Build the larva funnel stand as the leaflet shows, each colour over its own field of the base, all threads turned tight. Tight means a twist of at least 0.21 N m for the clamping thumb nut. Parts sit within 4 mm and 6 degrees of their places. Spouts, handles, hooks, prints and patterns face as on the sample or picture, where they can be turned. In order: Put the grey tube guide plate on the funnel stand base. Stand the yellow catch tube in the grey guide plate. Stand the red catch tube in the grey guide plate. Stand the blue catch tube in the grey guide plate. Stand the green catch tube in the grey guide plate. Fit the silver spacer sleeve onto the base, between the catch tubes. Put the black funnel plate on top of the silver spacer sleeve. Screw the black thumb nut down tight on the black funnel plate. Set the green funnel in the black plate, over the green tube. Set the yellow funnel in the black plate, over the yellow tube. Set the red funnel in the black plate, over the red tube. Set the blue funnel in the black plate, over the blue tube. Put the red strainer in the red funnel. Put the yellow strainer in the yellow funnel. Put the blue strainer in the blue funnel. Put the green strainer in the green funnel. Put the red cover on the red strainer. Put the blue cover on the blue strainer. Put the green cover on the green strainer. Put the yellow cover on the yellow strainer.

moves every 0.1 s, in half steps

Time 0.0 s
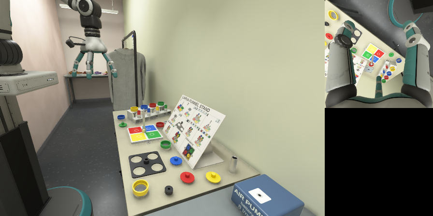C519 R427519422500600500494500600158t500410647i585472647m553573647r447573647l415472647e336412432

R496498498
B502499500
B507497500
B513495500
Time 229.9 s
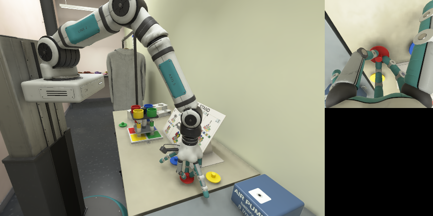C519 R527611372500600500575500566015t500485647i613463629m510512648r489513648l388464629e472465390

Rt500505500
Rt500503498i499500501m496497497r503497497l501500501
Rt500504496i495502504m494493496r506493496l503501503
R500498500i494502505m495493496l506502505
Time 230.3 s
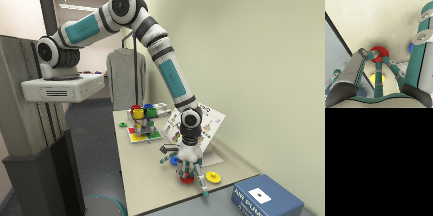C519 R527612372500600500575500566014t500486646i610464632m509512647r490513647l389464631e472465390

Ri494502505m496495497r505495497l506502505
Rt500505497i494502505l506502505
Ri494502505l506502505
Ri494502504l506502504
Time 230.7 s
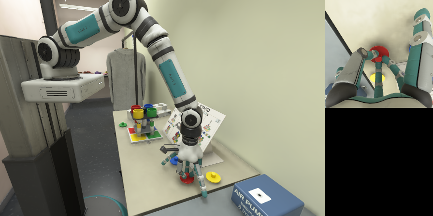C519 R527611372500600500575500566014t500486646i603467638m510511647r490512647l397467637e472465390

Ri494502504l506502504
R497494501l507502504
R497488501i495502503m495497498l506502504
R496476505
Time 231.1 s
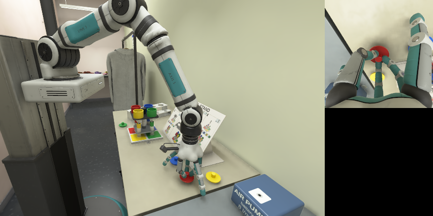C519 R527610372500600500575500566014t500486646i596469642m510511647r490512647l404469642e472464390

R491462509
R483448521i498501501m495496497l502500501
R474436534
R465432550
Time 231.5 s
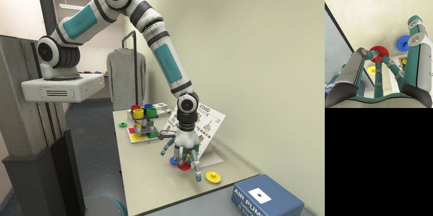C519 R523598378500600499575500566014t500486646i594470643m509511647r490512647l406469643e467454393

R458434560
R453438566502502501500
R450442571
R449448573
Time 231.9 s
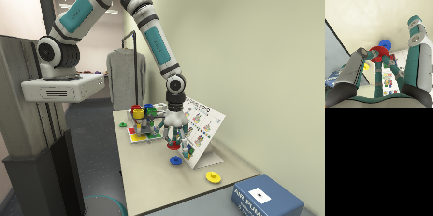C519 R513585393501600500575500566014t500486646i594470643m509511647r490512647l406469643e458439402

R447452572
R446454574
R446456574
R445458576502502501500
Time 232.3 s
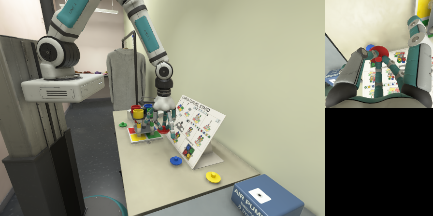C519 R501575410501600500576500565014t500486646i594470643m509511647r490512647l406469643e448428411

R445458576
R445460576
R445462576
R445464578
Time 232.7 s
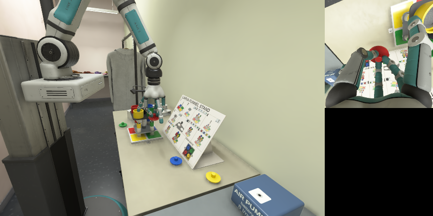C519 R490567427501600500576500565014t500486646i594470643m509511647r490512647l406469643e435420419

R445464578
R445466578500502500500
R445468578
R445470578
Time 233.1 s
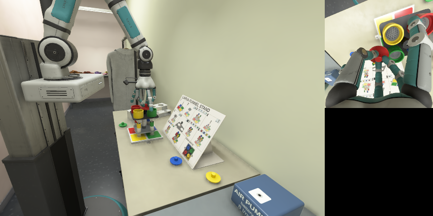C519 R478560445501600499577500564014t500486646i594470643m509511647r490512647l406469643e423415425

R444474579
R444482579
R445490578
R450504571
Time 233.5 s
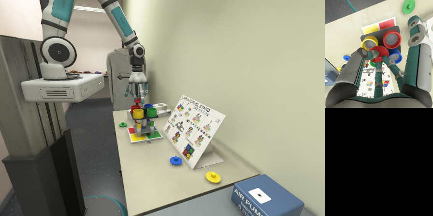C519 R465557463501600499577500564014t500486646i594470643m509511647r490512647l406469643e414413428

R457518561504502502500
R471526542
R484526523502500501500
R493520510
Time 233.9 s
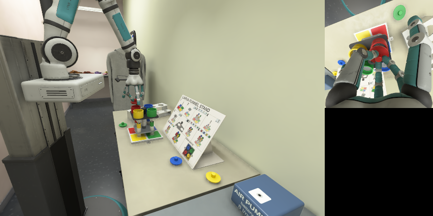C519 R460562471501600500577500563014t500486646i594470643m509511647r490512647l406469643e416414434

R496512503
hold
R499502497t500505498i499500500m494496497r504496498
hold
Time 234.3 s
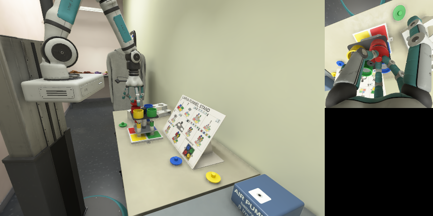C519 R460564471500600500577500564014t500486646i593470643m509511647r490512647l406469643e418415435

hold
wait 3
R500498496
hold
hold
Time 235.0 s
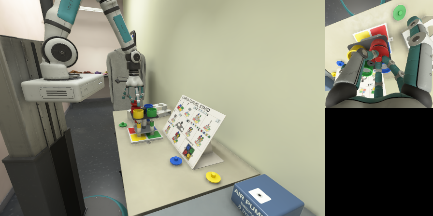C519 R460564471500600500577500564014t500486646i593470643m509511647r490512647l406469643e418415435

hold
R499502497
R501506498
R501508498
R501508498
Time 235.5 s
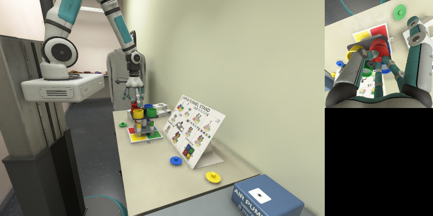C519 R460565471500600500577500564014t500486646i593470643m509511647r490512647l406469643e419416436

R501508498
R499508497
R499506497
R499506497
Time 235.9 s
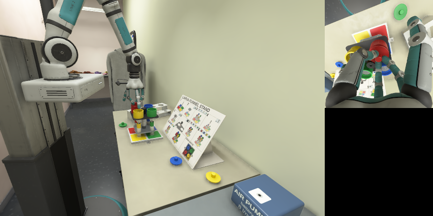C519 R460567471500600500577500564014t500486646i593470643m509511647r490512647l406469643e420416437

R499508497
R499506497
hold
hold
hold
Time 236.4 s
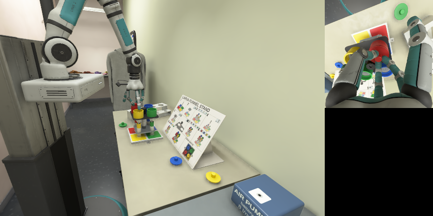C519 R460568471500600500577500564014t500486647i593470643m509512647r490513647l406469643e422417438

Rt500504498m496497497r504497497
Rt500502499m498499499r502499499
Rt500499500m500501500r500501500
R496496498
R496494498t500499500m500501500r499501500
R499490497t500499500m501501500
R500478496t500498500m501502500r499502500
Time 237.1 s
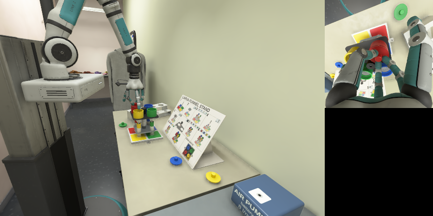C519 R460567471500600500577500564017t500484647i593470643m510513647r489514647l406469643e421417438

R504466491t500499500m501501500r500501500
R517462475t500496500i508497495m503504500r498503500l492498495
R530466457t500493500i514495491m504506500r497505500l487496492
R546480438500502500500t500493500i514495491l487496491
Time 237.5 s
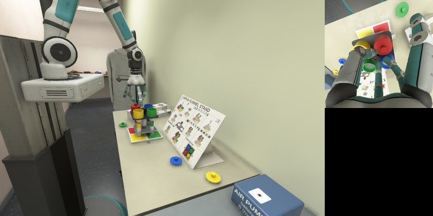C519 R464560466500600500577499564025t500479647i600468639m513516647r487517647l400467639e417414431

R557496423i511496492m502504500r498504500l489497492
R562508417i507498494m501502499r499502499l496499496
R564512418498502499500l497499498
R562514417l496499497
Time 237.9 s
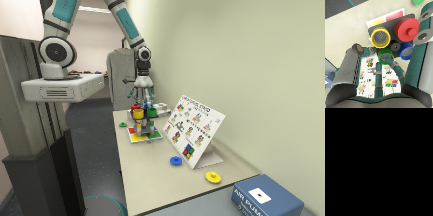C519 R477561449500600501578500562033t500475647i611464630m514520646r485520646l393465634e423415427

R562516417498502499500i502499499
R562518417l496499496
R562520417498502499500
R561524416l496498496
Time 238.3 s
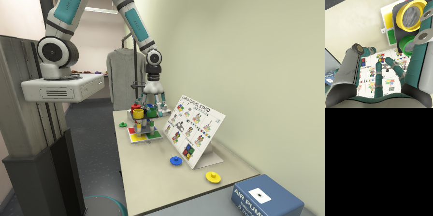C519 R492565431500600501579500561034t500475647i613463629m515520646r485520646l390465632e434419421

R560528418498502499500l498499498
R558534421l497499497
R557542423499502497500
R553552428499504497500
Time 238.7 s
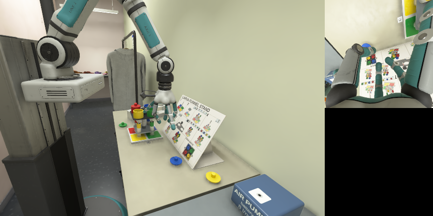C519 R505573414500600500580500560034t500475647i613463629m515520646r485520646l389464631e446426414

R547560434l497499497
R543570443
R536578453500502500500
R526582464
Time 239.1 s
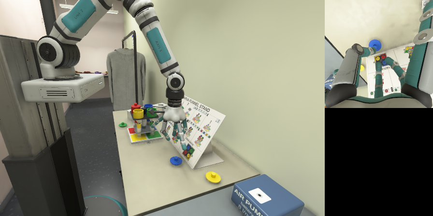C519 R515588402499600501581500559034t500475647i613463629m515520646r485520646l388464630e460440407

R517578475
R507564486
R503546493499502497500
R501526498
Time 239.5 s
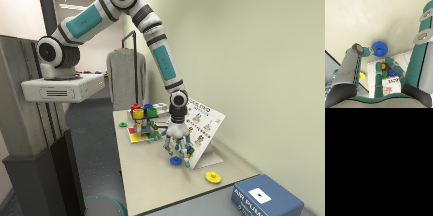C519 R518603398500600500581500558034t500475647i613463629m515520646r485520646l388464630e468451404

R498514499
R498504499
R498502499
hold
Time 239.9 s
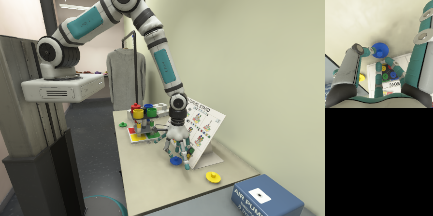C519 R518605398500600500582500558034t500475647i613463629m515520646r485520646l388464630e469453404

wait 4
R497498501
hold
hold
hold
R498500499
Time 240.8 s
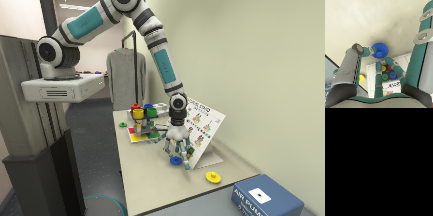C519 R518605398500600500582500558034t500475647i613463629m515520646r485520646l388464630e469453404

R498504499
R498512499
R498520499t500502500m499499500r501499500l499500499
R498522499
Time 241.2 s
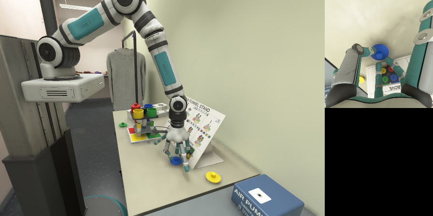C519 R518608398500600500582500558033t500476647i613463629m515520646r485520646l388464630e470455404

R496520498t500504498i498501502m498498499r502498499l500500499
R496514498t500502500i500501500m500499500r501500500l498499498
R498506499t500501500i501500500m500501500
Rt500502499i499500501m499498499r501498499l498499498
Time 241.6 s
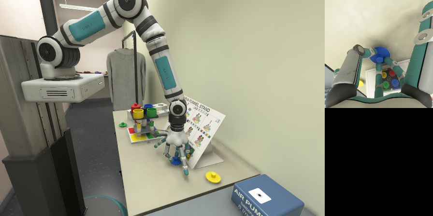C519 R518611398500600500582500558029t500478646i613464629m514519646r486519646l389464631e472457404

Rt500501500i500499500m500500501r500500501l498499498
Rt500502501m498497501r502497501
Rt500503501i501500499r502497501
Rt500504500i501500499m497496500r503495500
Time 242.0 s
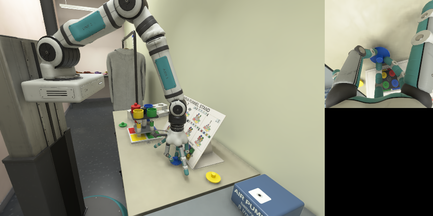C519 R518611398500600500582500558025t500481647i612463630m512517647r488517647l387463629e472457404

Rt500505500m497495500r504495500
Rt500505500m497495500r504495500
Rt500505500m496495499r504495499
Rt500501499m498498499r502498499
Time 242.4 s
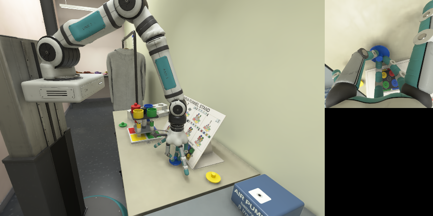C519 R518611398500600500582500558015t500486647i613463629m510513648r491513648l387463629e472457404

R498500499t500504497i498501502m497496497r503496497l501501501
Rt500506496i494502505m496496496r504495496l505502504
Rm496496497r503496497l507502506
Ri494502505l506502505
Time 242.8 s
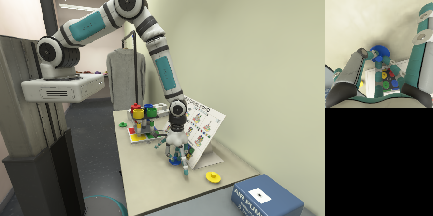C519 R518611398500600500582500558014t500486646i608465633m510512647r491512647l392465633e472458404

Ri494502505l506502505
Ri494502505l506502505
Ri494502504l506502504
R498494499i495502503
